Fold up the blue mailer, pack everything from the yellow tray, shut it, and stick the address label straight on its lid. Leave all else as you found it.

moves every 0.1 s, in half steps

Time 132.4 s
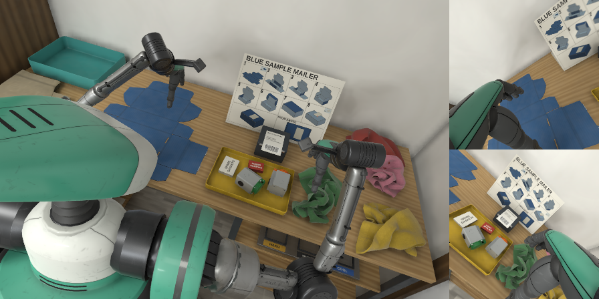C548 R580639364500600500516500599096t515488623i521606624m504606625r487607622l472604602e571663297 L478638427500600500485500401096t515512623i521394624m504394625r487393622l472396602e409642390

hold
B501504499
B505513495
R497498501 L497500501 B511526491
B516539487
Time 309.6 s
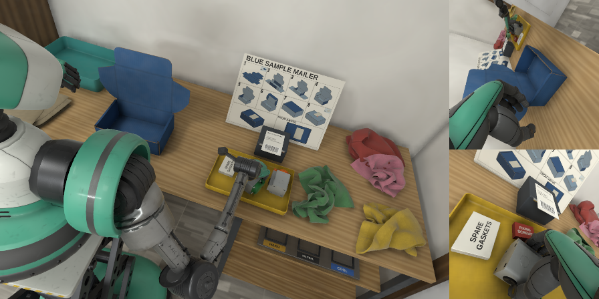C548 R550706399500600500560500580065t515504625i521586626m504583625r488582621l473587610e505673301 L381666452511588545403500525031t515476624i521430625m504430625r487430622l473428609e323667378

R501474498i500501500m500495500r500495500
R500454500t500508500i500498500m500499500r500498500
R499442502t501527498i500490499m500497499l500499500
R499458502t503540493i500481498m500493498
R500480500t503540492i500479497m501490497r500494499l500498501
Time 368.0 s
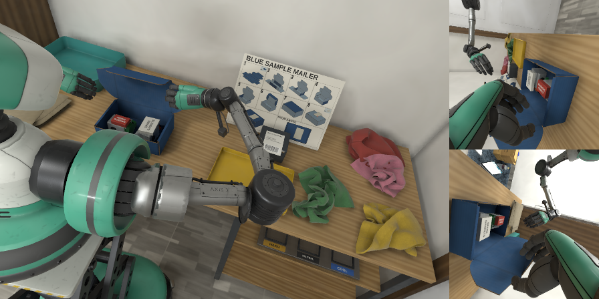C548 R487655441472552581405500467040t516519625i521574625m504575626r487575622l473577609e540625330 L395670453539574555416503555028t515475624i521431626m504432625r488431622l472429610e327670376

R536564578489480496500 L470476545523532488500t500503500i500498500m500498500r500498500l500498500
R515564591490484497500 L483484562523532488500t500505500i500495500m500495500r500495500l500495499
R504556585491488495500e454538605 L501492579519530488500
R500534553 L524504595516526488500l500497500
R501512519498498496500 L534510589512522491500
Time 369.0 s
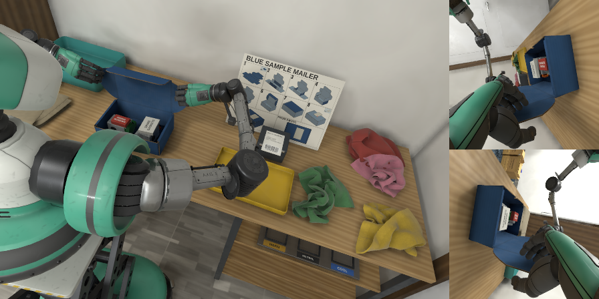C548 R490667458465558574410500457040t516519625i521574625m504575626r487575622l473577609e531636354 L398668476563557553436500577040t514480624i521426626m504426625r488425622l472423609e338660395

hold
hold
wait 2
R492508509 L511508504
R483516518 L523516508
R478522522 L530522512498502499500
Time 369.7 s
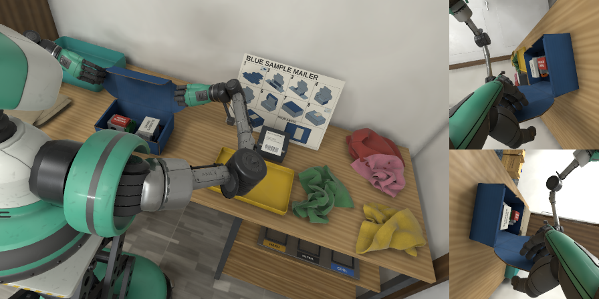C548 R488669460464558574410500457040t516519625i521574625m504575626r487575622l473577609e529637355 L400670477563557553436500577040t514480624i521426626m504426625r488425622l472423609e339660395

R479520520502504501500t499502500i500498500m500497500l500498500 L526520510500498500500t501498500i500503500m500502500r500502500l500502500
R481514510500518500500t500506499m500498499 L521514500500486500500t501495499l500503500
R484504496500530500500t500508499i500497500m500498500r500499500l500497500 L511506488500472500500t500498500m500502500r500502500l500501500
R488496484500532500500t500507499i500497500m500498500 L504498481500468500500t500495499i500503499m500502499r500502500l500502500
R489496482500528500500t500507499i500497500m500498500l500495500 L499496481500470500500t500493499i500504499m500502499l500506500
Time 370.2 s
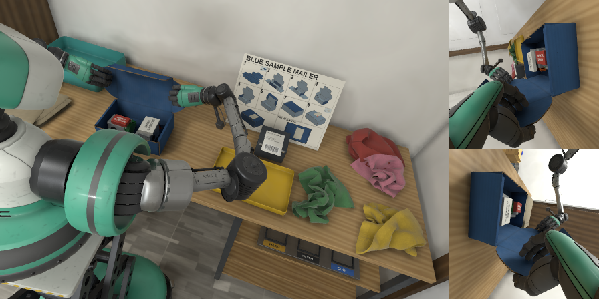C548 R485672462477558578404500472031t515525624i521571625m504572625r487576622l473574609e531638352 L404673477554558561425500567034t515478624i521429625m504428625r488427622l472425609e339665390

R490498485500526500500t500507498i500496499m500497499l500494500 L500496484500474500500t501492498i500504499
R492498486500524500500t500508498i500496499m500497499 L502498485501474498500t501492499i500503500m500502500l500504500
R489498482502524501500t500509498i500496499m500497499r500498500l500497500 L504500481501476498500t501491499i500503500m500502500l500502500
R486498480502524501500 L504500477501476498500t501491499i500503500m500502500
R484498479503526499500t501509499i500498500m500496500r500498500 L505500475501476498500t501489498i500504499m500503500r500503499l500502500
